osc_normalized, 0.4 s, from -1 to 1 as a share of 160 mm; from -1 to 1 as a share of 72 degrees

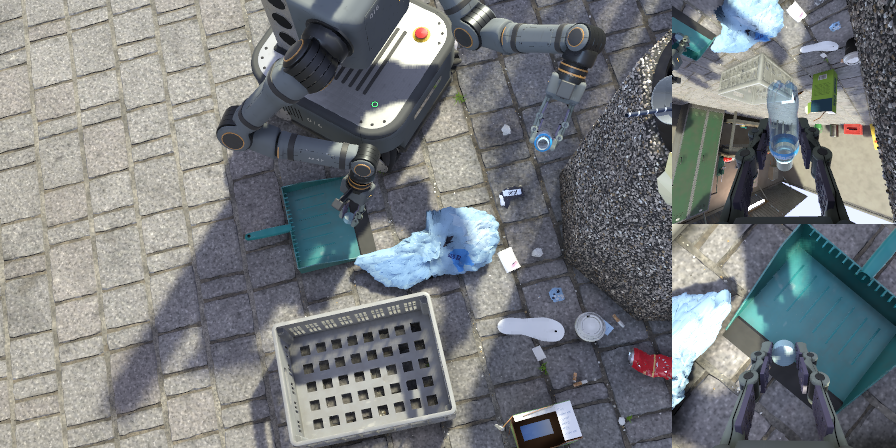R 203 -363 75, -7 -41 -91, -99 11 2, 28. L 577 -58 395, 8 -83 -55, 98 16 -9, 33. Camera 780 -819 2092, -28 19 -94, 83 54 -13

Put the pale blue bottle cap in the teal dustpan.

[-0.198, -0.109, -0.203, -0.088, 0.007, -0.043, 0.68, 0.000, 0.000, 0.000, 0.000, 0.000, 0.000, 0.54]
